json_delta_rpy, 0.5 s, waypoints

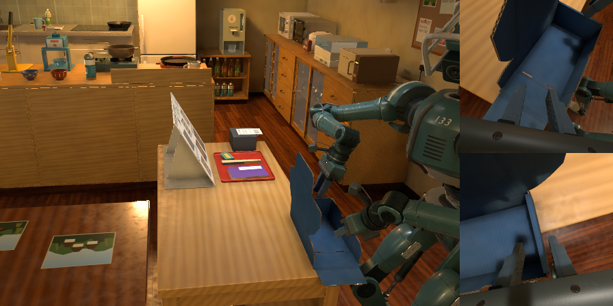R 391 -105 176, 34 -3 -94, -6 -100 0, 36. L 413 162 197, 21 -64 -74, -95 -30 -1, 30. Base. Camera 882 1077 847, -14 -91 -40, -99 15 3

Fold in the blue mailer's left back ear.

{"right": {"position": {"x": 5.4, "y": -4.0, "z": -32.2}, "rotation": {"roll": 0.0, "pitch": 0.0, "yaw": 0.5}}, "left": {"position": {"x": 56.4, "y": 32.1, "z": -40.5}, "rotation": {"roll": -5.5, "pitch": -1.7, "yaw": -10.5}, "grip": 0.00}}
